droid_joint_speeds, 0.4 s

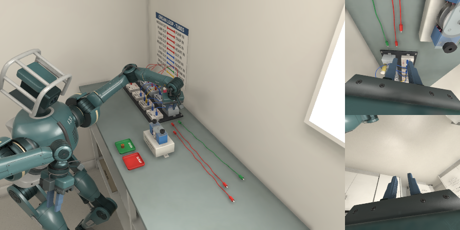R joints 139 47 -116 119 -67 107 -28, 353 -266 175, 0 -40 -92, 100 0 0, 28. L joints 141 60 -137 82 -83 114 -39, 401 509 173, -30 32 -90, -74 -67 1, 28. Torso joints 288. Base. Camera 997 -629 973, -38 74 -55, 88 47 2

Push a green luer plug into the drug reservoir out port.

[0.00, 0.00, 0.00, 0.00, 0.00, 0.00, 0.00, 0.75, -0.03, 0.01, -0.01, -0.12, -0.04, -0.01, -0.06, 0.75, 0.000, 0.000, 0.000, 0.000]
